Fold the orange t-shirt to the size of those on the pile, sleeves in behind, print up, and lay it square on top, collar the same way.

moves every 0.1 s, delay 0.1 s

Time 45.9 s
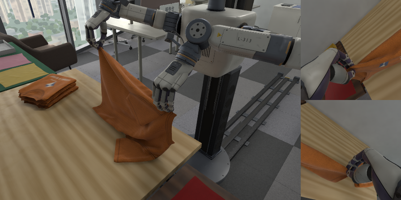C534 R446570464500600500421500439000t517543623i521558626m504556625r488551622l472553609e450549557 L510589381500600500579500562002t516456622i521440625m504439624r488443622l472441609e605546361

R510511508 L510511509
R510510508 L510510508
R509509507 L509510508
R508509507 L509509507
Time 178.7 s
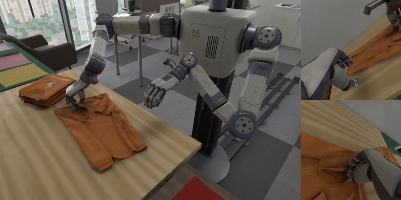C534 R415638448499600499405498468000t516545621i521559625m504557623r488556622l472558609e440568537 L501619427466591474572542555044t514483624i521424625m504424625r487423622l472422609e585627400

R506487503
R505491504
R507495505
R509497505
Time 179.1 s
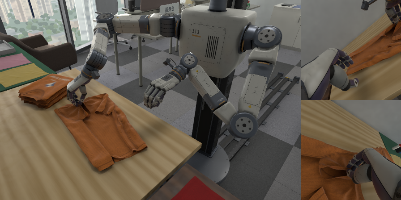C534 R417633450498600499405498468000t516545621i521559625m504557623r488556622l472557609e441567540 L501619427466591474572542555044t514483624i521424625m504424625r487423622l472422609e585627400

R511498506
R512499507
R512499508
R512500508
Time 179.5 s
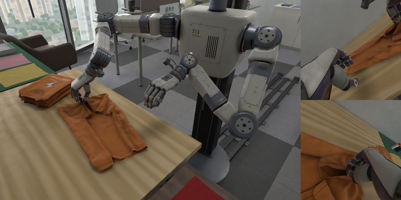C534 R421632452498600499405498468000t516545621i521559625m504557623r488556622l472557609e442567542 L501619427466591474572542555044t514483624i521424625m504424625r487423622l472422609e585627400

R512500507
R510500506
R508501505
R507504505
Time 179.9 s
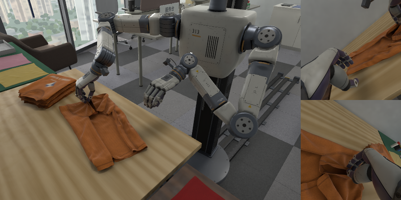C534 R426632454498600499405498468000t516545621i521559625m504557623r488556622l472557609e442567544 L501619427466591474572542555044t514483624i521424625m504424625r487423622l472422609e585627400

R507507504
R506510503e500500499
R505512502e499498498
R504512502e499499498
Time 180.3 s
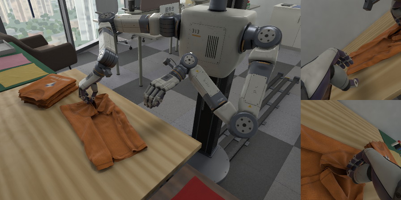C534 R428635456499600499405498468000t516545621i521559625m504557623r488556622l472557609e443567545 L501619427466591474572542555044t514483624i521424625m504424625r487423622l472422609e585627400

R503508501e500502499
R501503501
hold
hold
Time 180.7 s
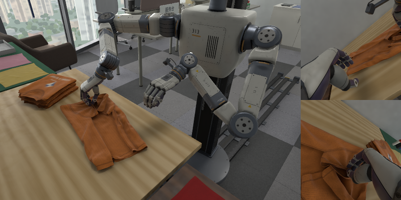C534 R429637456499600499405498468000t516545621i521559625m504557623r488556622l472557609e442567545 L501619427466591474572542555044t514483624i521424625m504424625r487423622l472422609e584627400

hold
R501502500
R502504501
R503505502t500503499i500494498r500501500l500502500
R502504502t499493502i500499500m500504502r500505500l500506500
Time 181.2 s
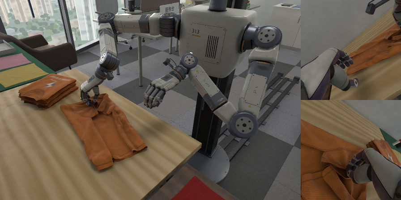C534 R429638457499600499405498468000t516545621i521559625m504557623r488556622l472557609e442567545 L501619427466591474572542555044t514483624i521424625m504424625r487423622l472422609e585627400

R502502502t499486503i500503500m500505502r500507500l500507500
R502501501t499483503i500506501m500507502r500509500l500507500
Ri500507501m500506501l500506500
Rm500504500
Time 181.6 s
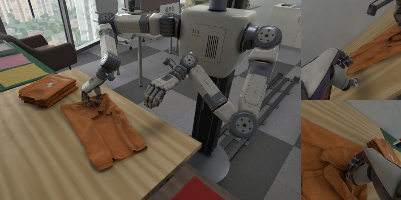C534 R430639457499600499405498468013t515534624i521562625m504562625r488562622l473564609e443568545 L501619427466591474572542555044t514483624i521424625m504424625r487423622l472422609e585627400

R501500500t500498500
Rl500501500
hold
Rt500498500i500502500m500502500r500503500l500503500
R500495500500497500500
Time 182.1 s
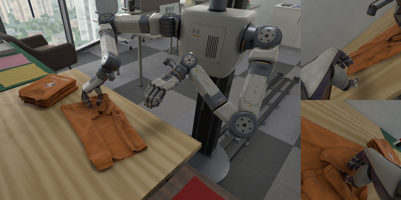C534 R431639457499600499405498468023t515528624i521566626m504566625r488566622l473568609e443568545 L501619427466591474572542555044t514483624i521424625m504424625r487423622l472422609e585627400

R500489499500495500500t500496500i500504500m500504500r500504500l500504500
R500481499500493500500
R501477499500493500500t500496500i500504500m500504500r500504500l500504500
R501477499500493500500
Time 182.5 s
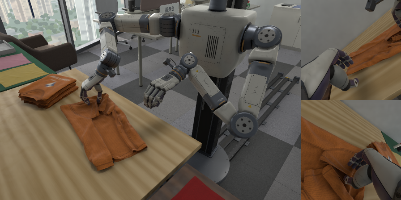C534 R431634457499600499408498462031t515524624i521570626m504570625r488570622l473572609e443567547 L501619427466591474572542555044t514483624i521424625m504424625r487423622l472422609e585627400

R501481499500493500500t500497500i500503500m500503500r500503500l500503500
R501487499500490500500
R501491498500487500500t500497500i500502500m500502500r500502500l500502500
R503494498500485500500t500498500
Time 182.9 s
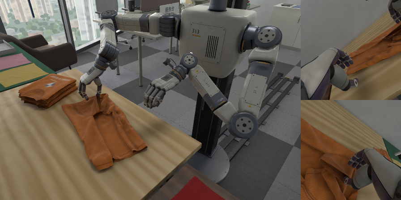C534 R431628457498600499413498451037t515521624i521573626m504573625r488574622l473575609e445565551 L501619427466591474572542555044t514483624i521424625m504424625r487423622l472422609e585627400

R503495498500485500500t500498500i500502500m500502500r500502500l500502500
R504495497500484500500t500498500
R504495497500484500500t500498500i500502500m500502500r500502500l500502500
R505496496500485500500t500498500
